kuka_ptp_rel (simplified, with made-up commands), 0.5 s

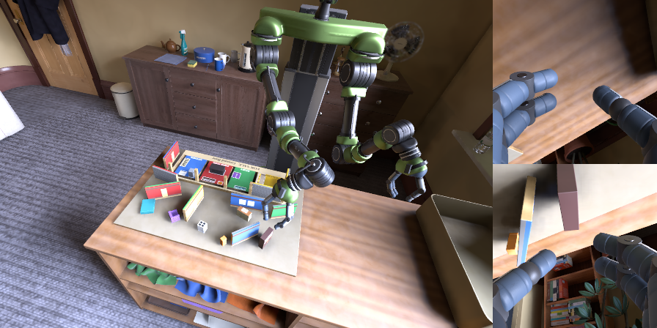R joints -29 59 44 -49 -112 -43, 763 16 147, 50 -15 -85, 35 93 4, 32, tips 0 -25 146, 12 24 147, -12 24 147. L joints 21 22 128 -23 -94 -155, 542 450 216, 31 15 -94, 51 81 30, 30, tips 0 24 145, 12 -23 147, -12 -23 147. Torso joints 502. Base. Camera 1240 3 825, -72 -16 -68, -28 96 8

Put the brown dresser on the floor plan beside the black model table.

R: PTP_REL {A1 -0.05, A2 0.37, A3 0.87, A4 -0.37, A5 -0.84, A6 -0.95}
R: GRIP(31.7)
L: PTP_REL {A1 -0.04, A2 1.29, A3 0.22, A4 -0.08, A5 -1.38, A6 -0.56}
L: GRIP(30.2)
SET_torso({t1 -25.1})
